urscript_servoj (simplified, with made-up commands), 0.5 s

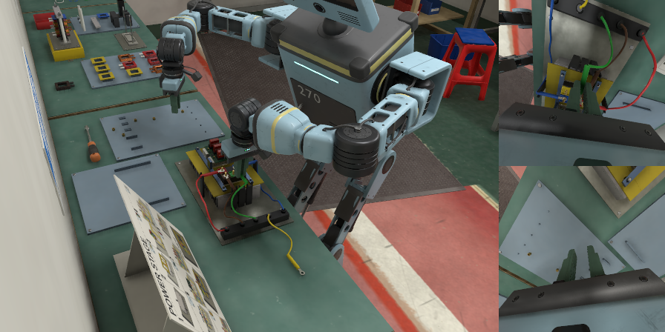R joints 117 79 -94 121 90 -89 -90, 397 -388 145, -1 -1 -100, 74 67 -1, 22. L joints 115 17 -96 102 -88 78 -16, 432 -4 120, -3 -11 -99, 98 -19 -1, 8. Torso joints 430. Base. Camera 1088 751 911, -53 -59 -61, -76 65 3
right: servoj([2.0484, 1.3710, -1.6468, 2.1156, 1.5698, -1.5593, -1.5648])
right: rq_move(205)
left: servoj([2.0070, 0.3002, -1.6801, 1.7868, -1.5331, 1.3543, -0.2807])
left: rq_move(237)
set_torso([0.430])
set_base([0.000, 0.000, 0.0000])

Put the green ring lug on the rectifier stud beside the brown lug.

left: servoj([1.9787, 0.2804, -1.6906, 1.7742, -1.5601, 1.3314, -0.3670])
left: rq_move(255)
set_base([0.000, 0.000, 0.0001])
